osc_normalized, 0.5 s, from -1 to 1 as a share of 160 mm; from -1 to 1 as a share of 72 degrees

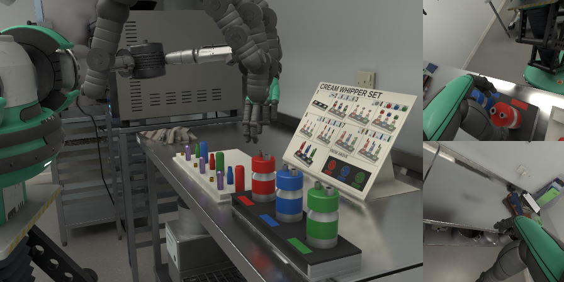R 339 -405 397, -1 0 -100, 98 -19 -1, 96, tips 15 -12 123, 21 106 124, 4 106 125, -13 107 122, -28 104 102. L 504 252 200, -1 1 -100, 38 93 1, 67, tips 16 -5 124, 24 -87 125, 6 -88 125, -10 -40 62, -22 -39 57. Base. Camera 351 -692 426, 5 97 -25, 100 -6 -3

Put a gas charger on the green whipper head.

[0.000, 0.000, 0.000, 0.000, 0.000, 0.000, -1.00, 0.000, 0.000, 0.000, 0.000, 0.000, 0.000, 0.000, 0.000, 0.000, 0.000, 0.000, 0.000, 0.000, 0.000, 0.000, -0.164, 0.188, -0.029, 0.003, -0.004, 0.533, -0.38, 0.000, 0.000, 0.000, 0.000, 0.000, 0.000, 0.000, 0.000, 0.000, 0.001, 0.002, 0.023, 0.000, 0.000, 0.000, 0.000, 0.000, 0.000]
